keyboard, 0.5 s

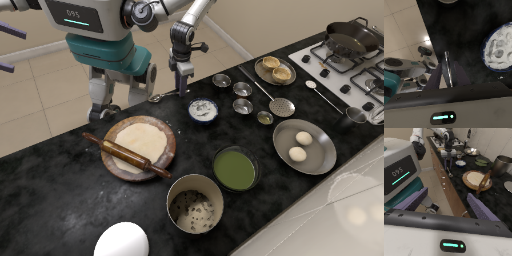R -494 422 528, 82 54 16, 12 10 -99, 128. L -3 649 623, -1 100 0, 41 0 -91, 38. Camera 671, 6 83 55, 100 -7 0

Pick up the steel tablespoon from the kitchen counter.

L> f13
